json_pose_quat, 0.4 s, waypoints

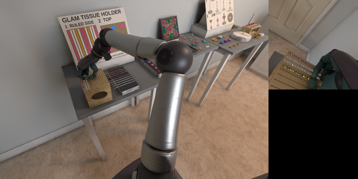R 575 28 132, 3 10 -99, 20 97 11, 0, tips 17 37 106, 19 54 108, 7 44 71, -10 41 63, -21 40 57. Base. Camera 11 109 579, 59 -38 -71, -54 -84 0
{"arm": {"position": [0.575, 0.028, 0.132], "rotation": [0.007, 0.101, 0.993, 0.052], "gripper": 0.000, "thumb": [0.017, 0.037, 0.106], "index": [0.019, 0.054, 0.108], "middle": [0.007, 0.044, 0.071], "ring": [-0.010, 0.041, 0.063], "little": [-0.021, 0.040, 0.057]}, "base": [0.000, 0.000, 0.000]}

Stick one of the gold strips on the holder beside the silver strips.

{"arm": {"position": [0.575, 0.033, 0.126], "rotation": [0.007, 0.105, 0.993, 0.052], "thumb": [0.017, 0.040, 0.105], "index": [0.019, 0.052, 0.107], "middle": [0.007, 0.043, 0.071], "little": [-0.021, 0.040, 0.058]}}
